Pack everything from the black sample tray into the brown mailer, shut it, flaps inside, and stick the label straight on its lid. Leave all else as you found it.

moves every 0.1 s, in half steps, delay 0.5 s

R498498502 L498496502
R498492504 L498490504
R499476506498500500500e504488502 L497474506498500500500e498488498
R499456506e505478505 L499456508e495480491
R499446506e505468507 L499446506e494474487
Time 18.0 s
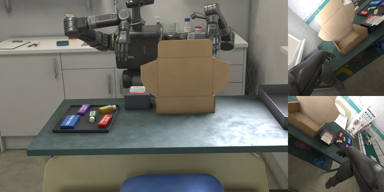C518 R474608748500600500488500401096t515488623i521606624m504606625r487607622l472604602e398570782 L585602738500600500512500599096t515512623i521394624m504394625r487393622l472396602e622603811

R498448504e505464509 L498448504e492468487
R498450502e505458511 L498450502e493462493
R498454500e505458511 L498452500e494460497
R498456500e505458511 L498454500e494462497
R498460500e503462508 L498458498e493464495
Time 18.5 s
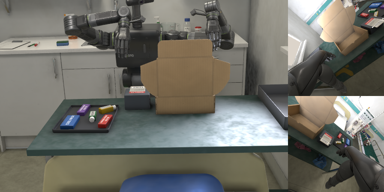C518 R474602748500600499488499401096t515488623i521606624m504606625r487607622l472604602e398568782 L585596739500600499512501599096t515512623i521394624m504394625r487393622l472396602e621602810

R498468500e503466508 L496468499e496466503
R498484500502500500500e502480502 L496484498e498480504
hold
R498500500 L498500500502500500500
hold
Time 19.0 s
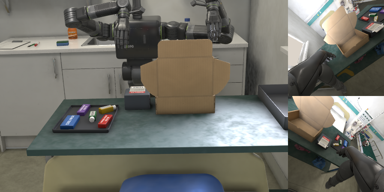C518 R474591748500600499488499401096t515488623i521606624m504606625r487607622l472604602e399558785 L585584739500600499512501599096t515512623i521394624m504394625r487393622l472396602e619592808

L498494502500500500500
L498494504
hold
R501500506501500496500
R507504509505500491500
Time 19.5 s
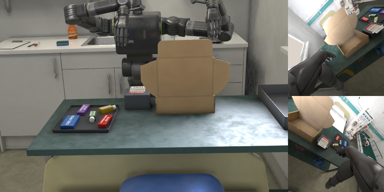C518 R474588748500600501488501401096t515488623i521606624m504606625r487607622l472604602e399554786 L585582738500600501512500599096t515512623i521394624m504394625r487393622l472396602e618588808

R514510514510498483500
R523514521515498476500e490516499
R530516530520500466500e486520500
R538514537525502459500e482528500
R545510544530502451500e478536499
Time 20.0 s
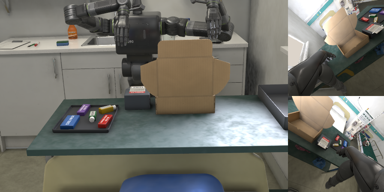C518 R474588748501600501488501401096t515488623i521606624m504606625r487607622l472604602e399554786 L585582738500600500512500599096t515512623i521394624m504394625r487393622l472396602e618588807

R552504553537504444500e476538501
R553490557546508439500e473542503
R553478561553510432500e469550506
R549460561562514427500e464556510
R541440558570518424500e466560512
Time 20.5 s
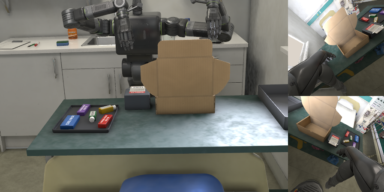C518 R483592755527595517491520402096t515488623i521606624m504606625r487607622l472604602e396559786 L585582738500600500512500599096t515512623i521394624m504394625r487393622l472396602e618589807

R530420548578522423500e464562515
R514404534587524422500e465562520
R494390513595528420500e460566527
R473386490601528420500e462566531
R450386465609530419500e461568537
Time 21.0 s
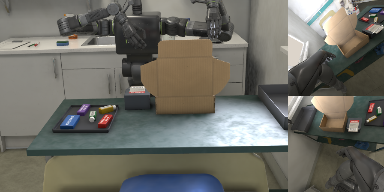C518 R499586770573551545507561421096t515488623i521606624m504606625r487607622l472604602e389570787 L585582738500600500512500599096t515512623i521394624m504394625r487393622l472396602e618588807

R427398440615528420500e462566542
R406420419619528421500e462562547
R386446401623526421500e463558552
R371476389623526421500e465554554
R360508385621526421500
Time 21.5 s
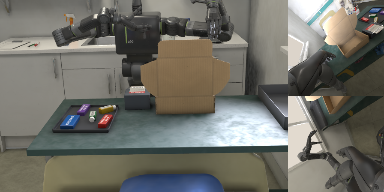C518 R499557773587459528548585477096t515488623i521606624m504606625r487607622l472604602e380586793 L585582738500600500512500599096t515512623i521394624m504394625r487393622l472396602e618589807

R353540390617528420500
R352566400613530422500e473536555
R355588417608530425500e477532553
R363606438604532429500e479524550
R370616461599534432500e479514550
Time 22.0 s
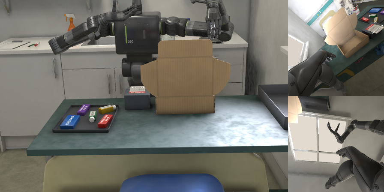C518 R472542747539427443592529525096t515488623i521606624m504606625r487607622l472604602e371599804 L585582738500600500512500599096t515512623i521394624m504394625r487393622l472396602e618588808

R385622485595534438500e482510544
R399618505590534443500e483504540
R412614525585532450500e485500536
R426604543578532456500e485498534
R440592555571528463500e488496533
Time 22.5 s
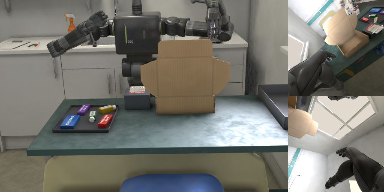C518 R434564724489500401588454490096t515488623i521606624m504606625r487607622l472604602e364607818 L585582738500600500512500599096t515512623i521394624m504394625r487393622l472396602e618588808

R454580563567526466500e488494529
R463568568562522472500e491494525
R471558569557520477500e491496521
R477546568549516480500e493494519
R484536562542514483500e494494515
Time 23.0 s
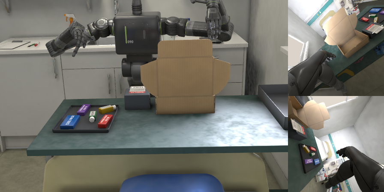C518 R412596730482572433553449432096t515488623i521606624m504606625r487607622l472604602e359608829 L584582739500600500512500599096t515512623i521394624m504394625r487393622l472396602e618589808

R489526557538512489500e494496511
R490518549531508492500e497494508
R493512537523506493500e497496508
R494508528517504494500e499498506
R498504516510504497500
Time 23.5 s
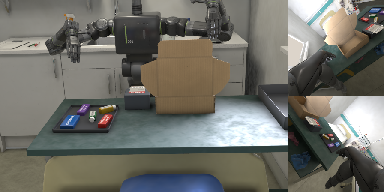C518 R404613750495598480529483406096t515488623i521606624m504606625r487607622l472604602e357606837 L584582739500600500512500599096t515512623i521394624m504394625r487393622l472396602e618589807

hold
R500500502
hold
hold
hold
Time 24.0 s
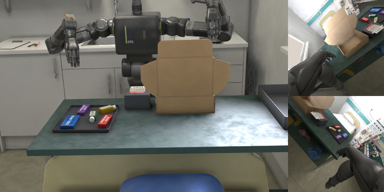C518 R403617760500600499524499403096t515488623i521606624m504606625r487607622l472604602e356606839 L584582739500600500512500599096t515512623i521394624m504394625r487393622l472396602e618589807

hold
hold
R498498502
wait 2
R500498500
hold
B502500503
B507499511
B515498525
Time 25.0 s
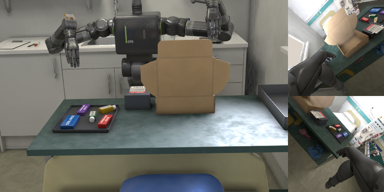C518 R403617760500600500523500403096t515488623i521606624m504606625r487607622l472604602e356605839 L584582739500600500512500599096t515512623i521394624m504394625r487393622l472396602e618588808

B524497540
B533496552
B540496563
B543496569
B546497575
B548496577
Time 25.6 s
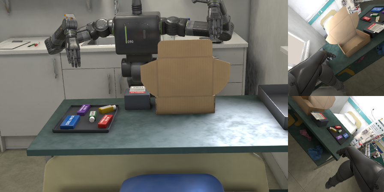C518 R406616755500600499526499403096t515488623i521606624m504606625r487607622l472604602e356605832 L588581740500600500508500600096t515512623i521394624m504394625r487393622l472396602e619588809

B547496577
B545496573
B541497565
B535497556
B527497544
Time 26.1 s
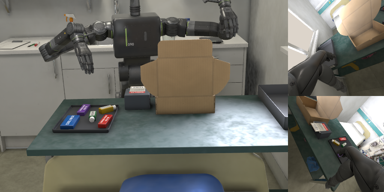C518 R427617718500600500547500412096t515488623i521606624m504606625r487607622l472604602e362605781 L608581744500600500486500599096t515512623i521394624m504394625r487393622l472396602e623588820

B519498532
B510499517
hold
hold
hold
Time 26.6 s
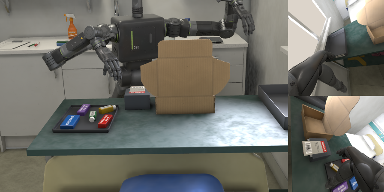C518 R461617684500600500568500427096t515488623i521606624m504606625r487607622l472604602e381605730 L630582754500600500461500592096t515512623i521394624m504394625r487393622l472396602e625588832

hold
hold
hold
hold
hold
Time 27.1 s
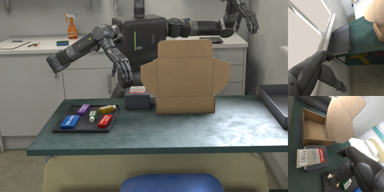C518 R470616678500600500572500431096t515488623i521606624m504606625r487607622l472604602e388605718 L634581759500600500456500590096t515512623i521394624m504394625r487393622l472396602e625588836

R482504482500484500500t500502501i500498501m500497500r500497500l500498501
R464512463500468500500t500508501i500492501m500492500r500492500l500494503
R454516450500462500500t500511501i500489501m500488500r500488500l500492504
R454516452500460500500t500512500i500487500m500488500r500488500
R454514452500460500500t500512500i500489500m500488500r500488500l500496502
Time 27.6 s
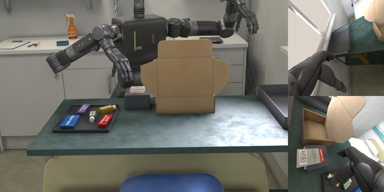C518 R470617678500600500572500431096t515488623i521606624m504606625r487607622l472604602e388605718 L634582759500600500456500590096t515512623i521394624m504394625r487393622l472396602e625588835

R456516452500460500500t500513500i500488500m500488500r500488500l501493503
R458516452500460500500t500514500i500488500m500488500r500488500l501488503
R458516452500460500500t500506500i500494500r500493500
R456514452498458500500t500511500i500495500m500498500r500495500l500490500
R454516452498460500500t500499500i500498500m500498500r500498500l499500500
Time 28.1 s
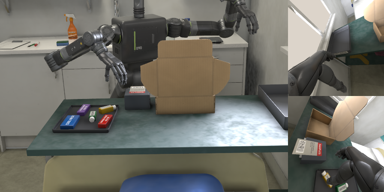C518 R463619670500600500587500450081t515499624i521594625m504595625r488595622l472597606e385604721 L634581759500600500456500590096t515512623i521394624m504394625r487393622l472396602e625588835

R454524454500464500500t500503500i500496500m500496500r500497500l500496500
R454538454500470502500t501512498i500492499m500494499l500497500
R449558455500480502500t500501500i500498500m500498500r500498500l500499500
R449568461t500509499i500495500m500497500l500499500
R465550475t499494501i500503501m500501501
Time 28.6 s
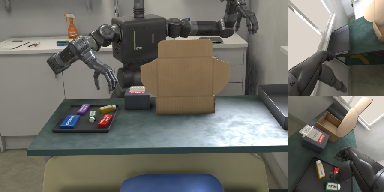C518 R450624656501600500599499486049t515516624i521579625m504581625r488580622l473582609e391607716 L634582759500600500456500590096t515512623i521394624m504394625r487393622l472396602e625588835

R483522490i500502500
R498500500m500501500
hold
Ri500501500
hold
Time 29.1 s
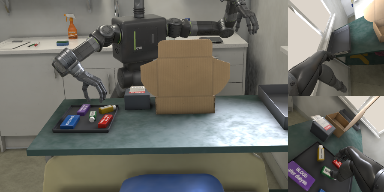C518 R440635646500600501600500504039t515521624i521574625m504576625r488577622l472581609e397609712 L634582759500600500456500590096t515512623i521394624m504394625r487393622l472396602e625588835

R500504502
R500526502
R499548504
R499550504
R500538502
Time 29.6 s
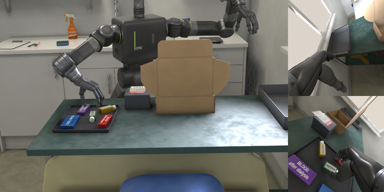C518 R438638645500600500600500504044t515517625i521576625m504576625r488577622l473579609e397609712 L634582759500600500456500590096t515512623i521394624m504394625r487393622l472396602e625588835

R500526500
R500524502
hold
R500504500
hold
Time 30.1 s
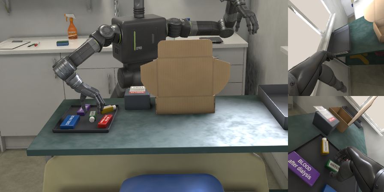C518 R438646646500600501600500504044t515517625i521576625m504576625r488577622l473579609e397612713 L634582759500600500456500590096t515512623i521394624m504394625r487393622l472396602e625588835

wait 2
Rt500506500i500495500m500495500r500495500l500496500
hold
Ri500495500m500495500r500495500l500496500
Rt500505500i500495500m500495500r500495500l500496500
Rt500505500i500495500m500495500r500495500l500496500
Ri500495500m500495500r500495500l500496500
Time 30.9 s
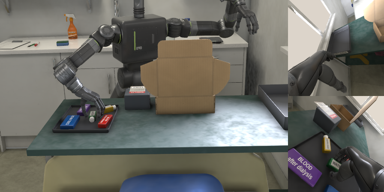C518 R438650645500600500600500504044t515517625i521576625m504576625r488577622l473579609e397614714 L634582759500600500456500590096t515512623i521394624m504394625r487393622l472396602e625588835

Rt500500499i500495500m500495500r500495500l500496500
Rt501505499i500498500m500499500r500494500l500492500
Rt501511497i500497499m500499499r500496500
Rt501518496i500495498m500499499r500498499
Ri500493498m500498499r500498499
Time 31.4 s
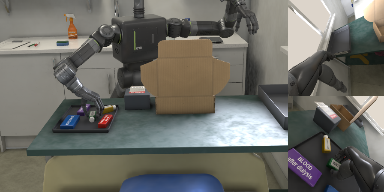C518 R438650645500600500600500504029t515525625i521569626m504569625r488569622l472573609e397614714 L634582759500600500456500590096t515512623i521394624m504394625r487393622l472396602e625588835

Ri500492498m500496499r500497499
Ri500491498r500497499
hold
R500492502t499514497
R500480502
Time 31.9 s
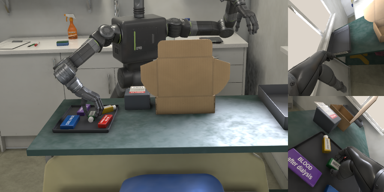C518 R438650645500600500600500504026t516526624i521567626m504567625r487565622l472564610e397614714 L634582759500600500456500590096t515512623i521394624m504394625r487393622l472396602e625588835

R502456502498504500500
R505430505498508500500
R515416512500518500500
R525420521500528500500
R533432526500536500500
R538444531500540498500t499515496i499492498
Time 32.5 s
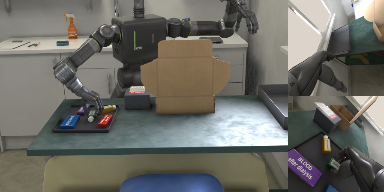C518 R438649646500600501600500504026t516526625i521567626m504566625r487565622l472564609e397613714 L634582759500600500456500590096t515512623i521394624m504394625r487393622l472396602e625588835

R546458536500542498500e467484524
R555474541500542498500e469486524
R561488546500540500500
R565496547500540498500
R564498549500542498500
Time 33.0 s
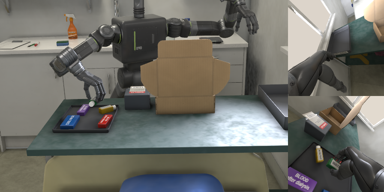C518 R442632649499600500599501486026t516526625i521567626m504566625r487565622l472564609e392609716 L634582759500600500456500590096t515512623i521394624m504394625r487393622l472396602e625588835

R566498549500542498500
R566498549502540500500
R567498547502540500500
R569498541500540500500t498515496
R579500532500538498500
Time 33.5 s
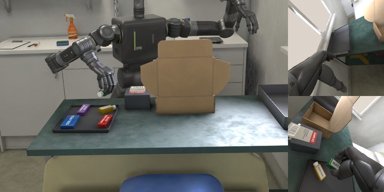C518 R456626659500600499588500453026t515526625i521567625m504566625r487565622l472564609e385606721 L634582759500600500456500590096t515512623i521394624m504394625r487393622l472396602e625588835

R594498518500534498500
R606498504500530500500
R614498493500528500500
R618498491500526500500
R616498491500526500500
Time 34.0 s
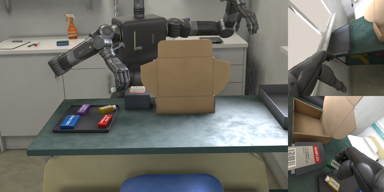C518 R472626670499600500567500426026t515526625i521567625m504566625r487565622l472564609e391610717 L634582759500600500456500590096t515512623i521394624m504394625r487393622l472396602e625588835

R616498493500526500500
R614498493500526500500
R614498493498526500500
R614498491498528500500
R612498492498528498500e620470505
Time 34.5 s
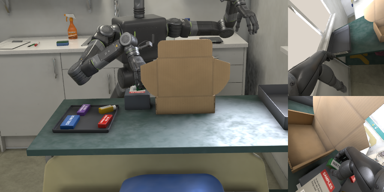C518 R499626671500600500545500411026t515526625i521567625m504566625r487565622l472564609e420618704 L634582759500600500456500590096t515512623i521394624m504394625r487393622l472396602e625588835

R614498493500526498500e612446504
R614498493500526498500e606428508
R612496490498526498500e612430521
R614498491498526498500e622430538
R590498493500520500500e600440541
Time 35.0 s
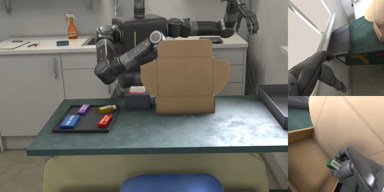C518 R528626668499600500523500403026t515526625i521567625m504566625r487565622l472564609e453616699 L634582759500600500456500590096t515512623i521394624m504394625r487393622l472396602e625588835

R547496496500512498500e555462525
hold
hold
hold
hold
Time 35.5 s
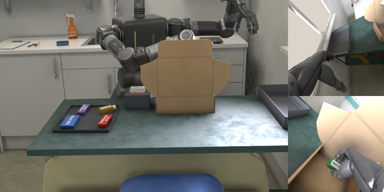C518 R560626666499600500498500400026t515526625i521567625m504566625r487565622l472564609e487597706 L634582759500600500456500590096t515512623i521394624m504394625r487393622l472396602e625588835

hold
R499498504
hold
R496496503
hold
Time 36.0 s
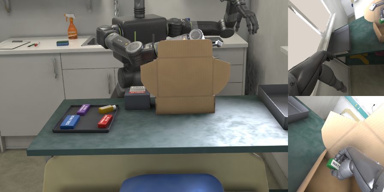C518 R563626665500600500495500400026t515526625i521567625m504566625r487565622l472564609e488596706 L634582759500600500456500590096t515512623i521394624m504394625r487393622l472396602e625588835

hold
hold
R498540502e496504498
R498582502e491510495
R496606499e489512494
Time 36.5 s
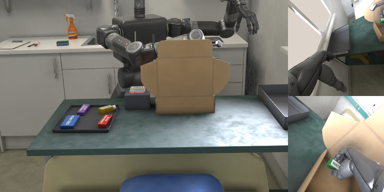C518 R564626665500600500495500400026t515526625i521567625m504566625r487565622l472564609e488596706 L634582759500600500456500590096t515512623i521394624m504394625r487393622l472396602e625588835

R496596499e494506497
R496570499e500500498
R498544502e504496501
R498520502e504496501
hold
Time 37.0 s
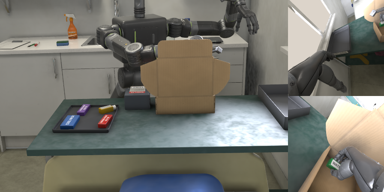C518 R564637666500600500495500400026t515526625i521567625m504566625r487565622l472564609e487597706 L634582759500600500456500590096t515512623i521394624m504394625r487393622l472396602e625588835

hold
hold
hold
R496496499
R494496499
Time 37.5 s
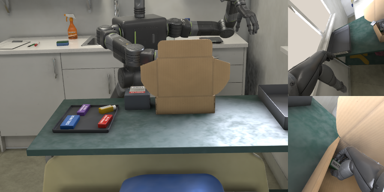C518 R564651666500600500495500400026t515526625i521567625m504566625r487565622l472564609e486598705 L634582759500600500456500590096t515512623i521394624m504394625r487393622l472396602e625588835

hold
R496496499
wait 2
Rt498514496r501497499
Rt499507498i500496499m500498499r501498500
Rt501500500i500500501m500499500r499500500
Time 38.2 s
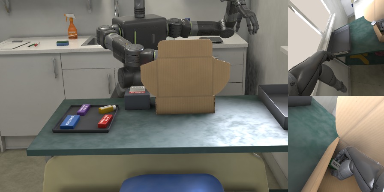C518 R563650665500600500495500400026t515526625i521567625m504566625r487565622l472564609e485597705 L634582759500600500456500590096t515512623i521394624m504394625r487393622l472396602e625588835

Rt500499500i500501500m500501500r500501500l500501500
Rt500499500i500502500m500502500r500502500l500502500
Rt500499500i500502499m500503500r500503500l500503500
Rt500498500i500503500m500503500r500503500l500504500
Rt500494500i500507500m500507500r500508500l500511500
Ri500505500l500511500
Rt500496500m500504500
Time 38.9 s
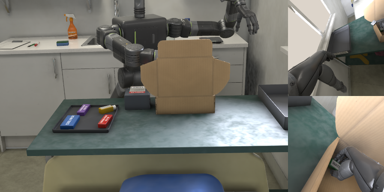C518 R563650665500600500495500400029t515524625i521568626m504567626r487566622l472564610e485597705 L634582759500600500456500590096t515512623i521394624m504394625r487393622l472396602e625588835

Rt500499500
hold
hold
R498488502
R498474502
